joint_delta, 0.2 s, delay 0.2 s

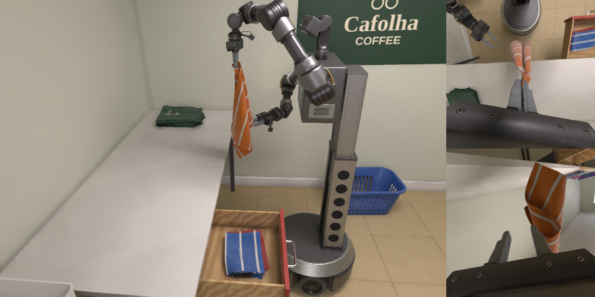R joints 30 59 -104 123 48 4 33, 393 -176 970, 70 71 -3, -72 70 0, 40. L joints 148 -8 -119 74 -73 65 154, 469 -7 1373, -1 0 -100, 24 97 -1, 2. Torso joints 826. Base. Camera 265 1600 1723, 16 -87 -46, -99 -16 -4

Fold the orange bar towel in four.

L500500500499500501500498 B500500500
